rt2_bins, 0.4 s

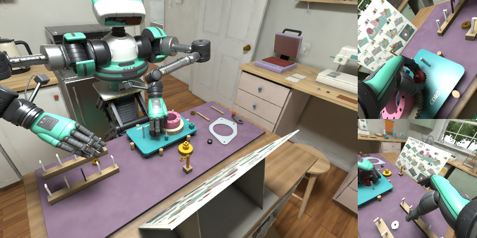R 524 -329 177, -1 46 -89, 88 42 21, 96, tips 15 -12 123, 21 104 125, 4 106 126, -13 106 122, -27 101 104. L 466 -70 67, 1 -1 -100, -91 42 -1, 31, tips 15 -24 124, 24 -70 125, 6 -70 125, -10 -43 56, -22 -41 51. Base. Camera 1005 -380 558, -64 52 -57, 61 79 4

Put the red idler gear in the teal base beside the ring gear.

0 128 128 128 128 128 128 0 128 128 128 128 128 128 128 128 128 128 128 128 128 128 128 128 128 128 128 128 128 158 127 139 129 129 120 129 128 122 129 128 128 128 128 128 128 128 128 128
